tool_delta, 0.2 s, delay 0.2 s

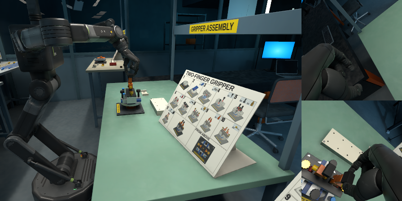R -111 208 969, -13 99 -4, 97 14 20, 11, tips 15 29 124, 15 64 125, 7 46 63, -10 42 56, -22 42 51. L -240 103 1622, 0 100 1, -98 0 -20, 17, tips 15 -24 124, 16 -69 126, 7 -43 74, -10 -40 66, -21 -39 60. Base. Camera 429, 0 35 94, 100 0 0

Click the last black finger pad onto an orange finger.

R503497503499498500489t500514496i502487496m500500500r500501500l500500500 L500500500500500500499t500500500i500500500m500500499r500500499l500500500 B500500500
